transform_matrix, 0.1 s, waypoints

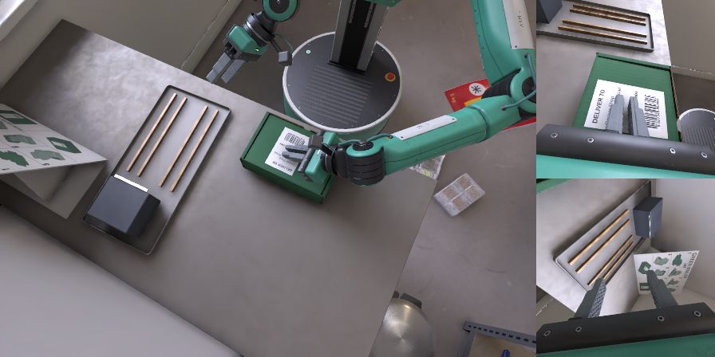R 612 -190 972, 67 -48 -56, 62 -4 78, 60. L 685 15 865, -6 -82 -57, -100 7 1, 8. Base. Camera 967 138 1588, -26 -19 -95, -41 91 -7
right matrix: 0.398 0.622 0.674 0.612 0.875 -0.037 -0.482 -0.190 -0.275 0.782 -0.559 0.972; gripper: 0.060
left matrix: -0.033 -0.998 -0.058 0.685 -0.569 0.066 -0.820 0.015 0.822 0.005 -0.569 0.865; gripper: 0.008
base: 0.000 0.000 0.000

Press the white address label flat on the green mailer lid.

right matrix: 0.404 0.620 0.672 0.619 0.871 -0.036 -0.490 -0.210 -0.280 0.784 -0.554 0.978
left matrix: -0.032 -0.998 -0.059 0.662 -0.570 0.066 -0.819 0.017 0.821 0.007 -0.571 0.867; gripper: 0.009
base: 0.000 -0.001 0.000
